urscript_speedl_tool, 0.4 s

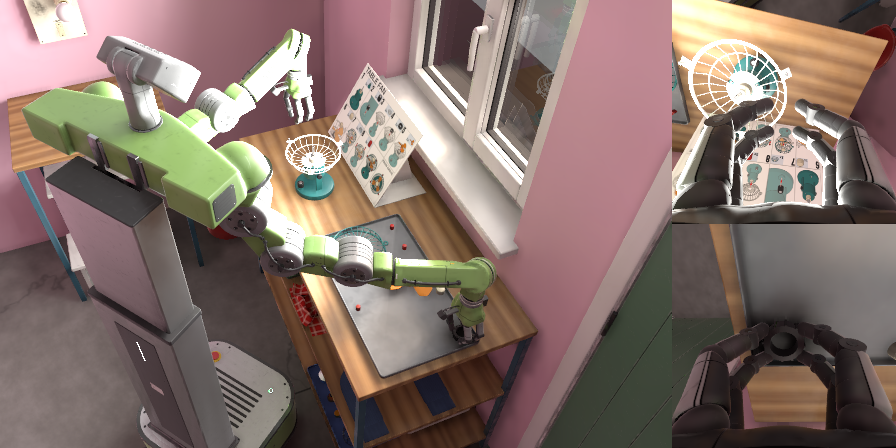R 346 1463 945, 0 100 0, -39 0 92, 29, tips 18 -23 146, 18 22 146, -18 22 146, -18 -22 146. L -119 1237 1612, 0 100 0, -51 0 86, 23, tips 18 19 146, 18 -20 147, -18 -20 146, -18 19 146. Base. Camera 1486, 0 74 68, 100 0 0

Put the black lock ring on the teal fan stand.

speedl(in_tool([0.000, 0.001, -0.012, 0.00, 0.00, 0.00]), a=5) # right
rq_move(231) # right
set_thumb([0.000, 0.000, 0.000]) # right
set_index([0.000, 0.000, 0.001]) # right
set_middle([0.000, 0.002, 0.000]) # right
set_ring([0.000, 0.001, 0.000]) # right
speedl(in_tool([0.004, 0.007, 0.006, 0.00, 0.00, 0.00]), a=5) # left
rq_move(209) # left
set_thumb([0.000, 0.000, 0.000]) # left
set_index([0.000, 0.000, 0.000]) # left
set_middle([0.000, 0.000, 0.000]) # left
set_ring([0.000, 0.000, 0.000]) # left
set_base([0.000, 0.000, 0.000])
